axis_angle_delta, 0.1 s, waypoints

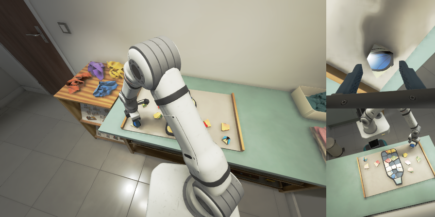R 420 365 60, 0 0 -100, -84 -54 0, 66. Base. Camera -1 157 739, 62 5 -79, 9 -100 0

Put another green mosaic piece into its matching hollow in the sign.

position: 0.0 0.0 -2.6; rotation: 0.46 0.07 -0.88 0.1
base: 0.0 0.0 0.0
